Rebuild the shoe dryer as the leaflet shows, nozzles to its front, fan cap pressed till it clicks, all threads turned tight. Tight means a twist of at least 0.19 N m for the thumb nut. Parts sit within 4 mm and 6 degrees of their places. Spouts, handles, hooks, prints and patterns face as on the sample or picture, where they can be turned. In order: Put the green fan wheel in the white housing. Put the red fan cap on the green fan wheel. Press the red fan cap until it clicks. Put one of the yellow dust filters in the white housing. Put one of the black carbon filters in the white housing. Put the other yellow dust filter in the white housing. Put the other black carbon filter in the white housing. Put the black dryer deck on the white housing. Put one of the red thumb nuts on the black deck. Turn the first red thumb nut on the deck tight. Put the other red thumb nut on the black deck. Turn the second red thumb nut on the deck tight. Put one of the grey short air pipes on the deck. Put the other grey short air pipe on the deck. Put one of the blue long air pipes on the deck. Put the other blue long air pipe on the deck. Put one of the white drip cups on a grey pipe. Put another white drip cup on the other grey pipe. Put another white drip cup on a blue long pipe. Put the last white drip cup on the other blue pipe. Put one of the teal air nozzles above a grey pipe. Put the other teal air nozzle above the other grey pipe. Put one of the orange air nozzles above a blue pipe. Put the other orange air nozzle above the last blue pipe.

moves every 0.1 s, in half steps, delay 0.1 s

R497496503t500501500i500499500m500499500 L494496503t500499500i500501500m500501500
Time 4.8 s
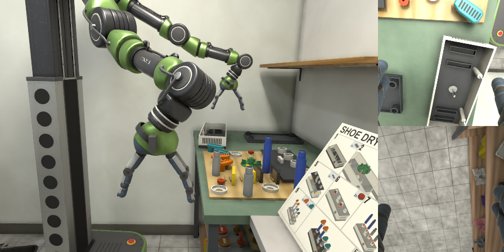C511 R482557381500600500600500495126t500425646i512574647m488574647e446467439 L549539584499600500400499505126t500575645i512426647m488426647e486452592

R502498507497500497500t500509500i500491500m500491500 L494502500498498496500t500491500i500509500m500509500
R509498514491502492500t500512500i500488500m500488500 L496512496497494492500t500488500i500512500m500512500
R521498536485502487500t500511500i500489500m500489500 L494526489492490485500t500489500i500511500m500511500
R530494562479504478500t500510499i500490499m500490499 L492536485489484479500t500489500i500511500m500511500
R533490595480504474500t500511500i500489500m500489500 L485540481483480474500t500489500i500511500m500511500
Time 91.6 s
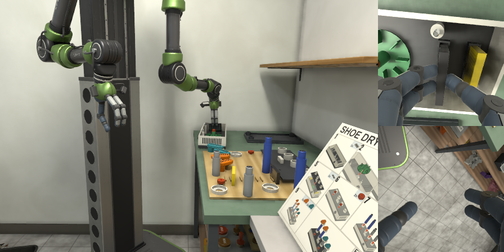C511 R437539465529593477572463441060t500461645i512538646m488538646e366476521 L540572645507600496515502599007t500513645i512489647m488489647e480497565

L496504499502500504500
L501506499502500513500
L507508498502500515500
L508506500502500513500
hold
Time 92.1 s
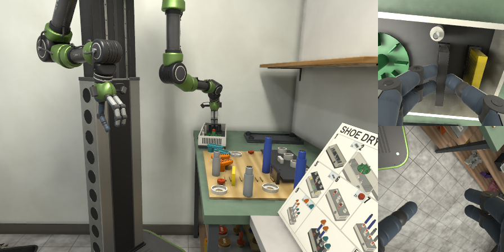C511 R437539465529593477572463441060t500461645i512538646m488538646e366476521 L540574645502600497514502599007t500513645i512489647m488489647e481497566

hold
L500500497
hold
hold
hold
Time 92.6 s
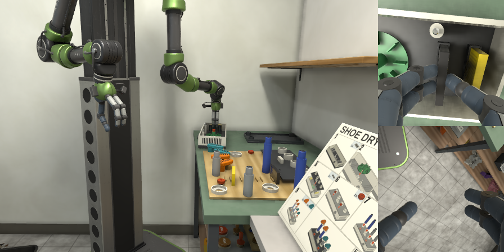C511 R437539465529593477572463441060t500461645i512538646m488538646e366476521 L541574645499600498514502599007t500513645i512489647m488489647e482497567

hold
hold
hold
L500500497
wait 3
L500504500
L500508500
L500510500
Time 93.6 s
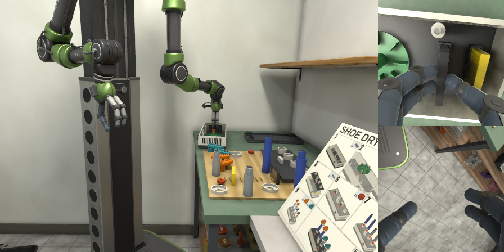C511 R437539465529593477572463441060t500461645i512538646m488538646e366476521 L541575645500600498514502599007t500513645i512489647m488489647e482497567

L499510499
hold
hold
hold
Lt500496499i500503499m500503499
L500500500t500499500i500501500m500501500
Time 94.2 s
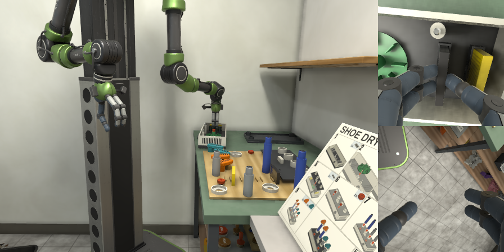C511 R437539465529593477572463441060t500461645i512538646m488538646e366475521 L541576645500600498514502599008t500513646i512488647m488488647e482497568

L500498500t500502500i500498500m500498500
L500496500t500503500i500497500m500497500
L499482499t500504500i500496500m500496500
L500464494500502500500
L505444477500506500500i500497500m500497500
L512434451500510500500
L520442418500518500500
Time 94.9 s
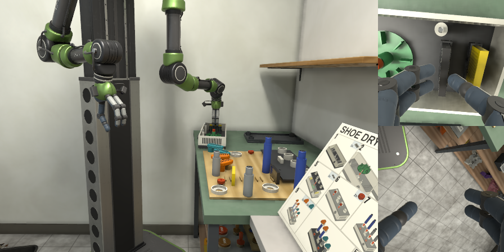C511 R437539465529593477572463441060t500461645i512538646m488538646e366476521 L541569642500600498517502599017t500518646i512484647m488484647e479497565

L528458390500524500500
L531476371499530499500
L532488364499534499500
L533494363499538499500
L533498363500540497500
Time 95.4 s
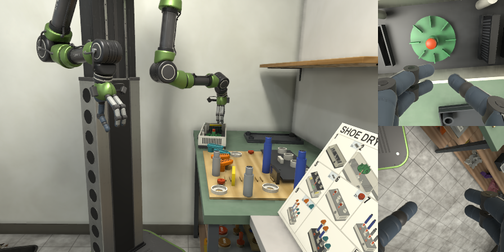C511 R437539465529593477572463441060t500461645i512538646m488538646e366476521 L548563617499600498537502593018t500518646i512483647m488483647e467496560

L531498363500542497500
L528498363499544499500
L526498362499546499500
L525500360499546499500
L521500359499546499500
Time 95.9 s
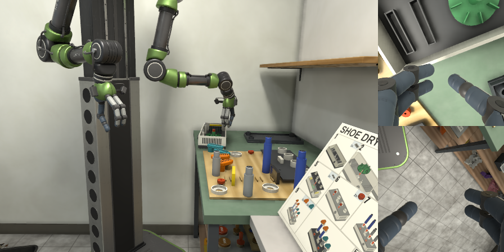C511 R437539465529593477572463441060t500461645i512538646m488538646e366476521 L554562589500600500564501577018t500518646i512483647m488483647e458494566

L518500359499546499500
L515500359499546499500
L513500358497546500500
L511500358497546500500
L506500357497546500500
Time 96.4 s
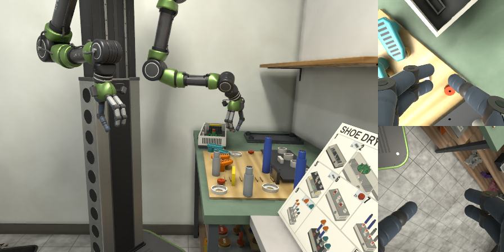C511 R437539465529593477572463441060t500461645i512538646m488538646e366476521 L556562563500600500583500555018t500518646i512483647m488483647e459494575

L504500357499544499500
L498498357499542499500
L492498357497540500500
L487498358497538500500
L481498358497536500500
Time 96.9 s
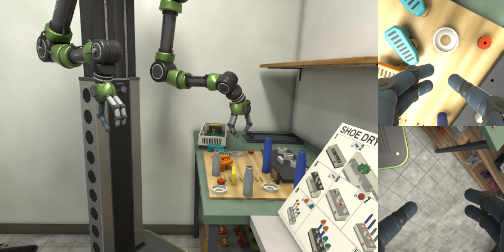C511 R437539465529593477572463441060t500461645i512538646m488538646e366476521 L556562534500600500596500528018t500518646i512483647m488483647e468496579

L474500360499536501500
L468498360499534501500
L464498361500532500500
L460498363499530499500
L459500365499530499500
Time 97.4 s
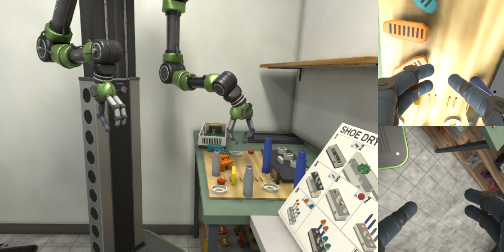C511 R437539465529593477572463441060t500461645i512538646m488538646e366476521 L550562502501600500600499502018t500518646i512483647m488483647e481497571

L457502366499528501500
L457506369499526501500
L458516377499522501500
L463528393499518501500
L474540428
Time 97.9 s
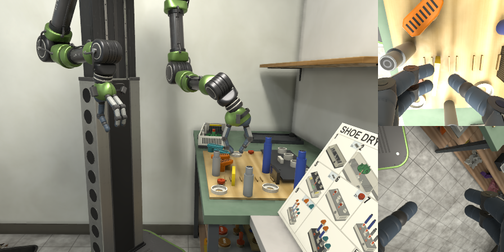C511 R437539465529593477572463441060t500461645i512538646m488538646e366475521 L541564476501600500599499484018t500518646i512483647m488483647e489497557

L487544464
L495532490
hold
L500504503
hold
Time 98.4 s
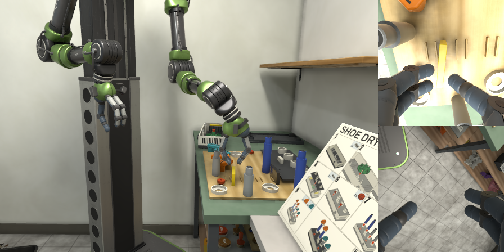C511 R437539465529593477572463441060t500461645i512538646m488538646e366475521 L540570471500600500598500482018t500518646i512483647m488483647e490496552

hold
hold
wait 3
L499498504
hold
hold
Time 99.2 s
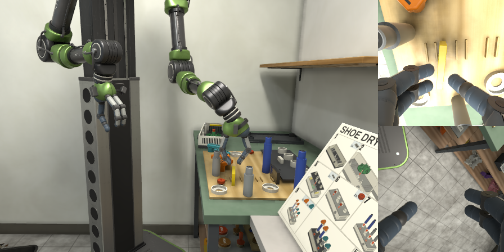C511 R437539465529593477572463441060t500461645i512538646m488538646e366476521 L540570472500600500598500482018t500518646i512483647m488483647e490496553

hold
L500500500
hold
L500506500
L500518500
L499530501
L499538501
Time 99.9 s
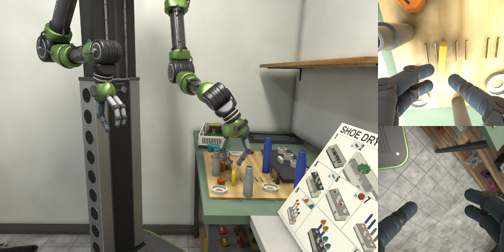C511 R437539465529593477572463441060t500461645i512538646m488538646e366476521 L540573471500600500598500482018t500518646i512483647m488483647e490496552

L499538501
L499530501
L500518500
L500508500
hold
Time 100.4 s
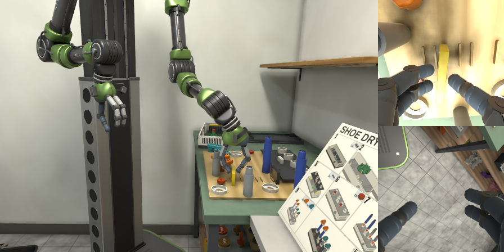C511 R437539465529593477572463441060t500461645i512538646m488538646e366475521 L540578471500600500598500482018t500518646i512483647m488483647e491495550

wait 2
L499500501t500495500i500506500m500506500
L499502501
Lt500495500m500506500
Lt500494500i500506500m500506500
Lt500498499i500502499m500502499
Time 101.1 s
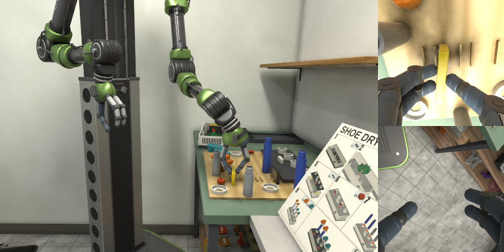C511 R437539465529593477572463441060t500461645i512538646m488538646e366475521 L540579471500600500598500482008t500514646i512488647m488488647e491495550

L499498501t500495497i500504498m500504498
L500484503t500492496i500506497m500506497
L503466506
L514446526501494499500
L526436554501490499500
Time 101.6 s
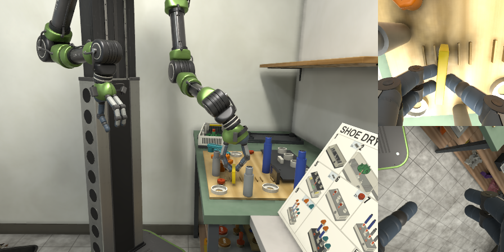C511 R437539465529593477572463441060t500461645i512538646m488538646e366476521 L540574472500600500598500482007t500513645i512488647m488489647e490496552

L541432583500484500500
L550434603500480500500
L555438612500478500500
L556442616500476500500
L556446616501474499500
